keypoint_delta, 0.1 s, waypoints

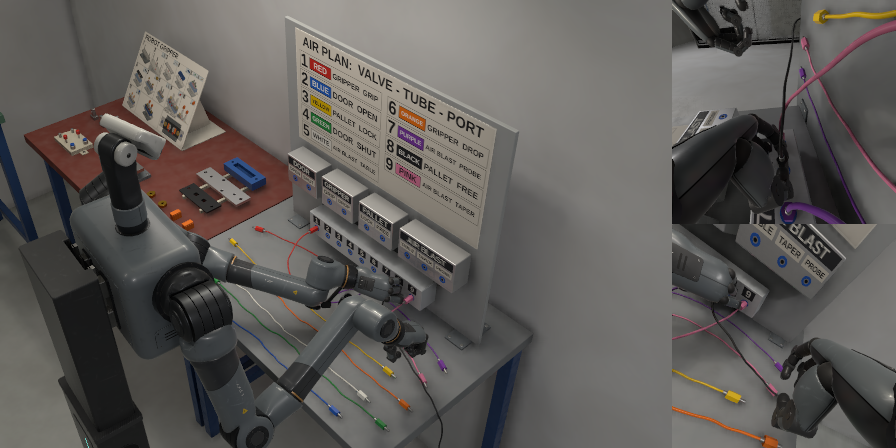R 162 1369 1178, -1 100 2, 83 0 55, 9, tips 17 29 108, 26 64 109, 6 44 75, -13 40 67. L 160 1402 1426, 64 53 56, -73 19 65, 1, tips 16 -33 107, 25 -57 109, 6 -45 63, -14 -43 57. Base. Camera 1485, 0 63 77, 100 0 0

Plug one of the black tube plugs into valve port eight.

R500501503505499500497499496t500500500i500500500m500500499r500500500 L502500507502501495495503501t502487494i499512492m500500500r500500500 B500500500
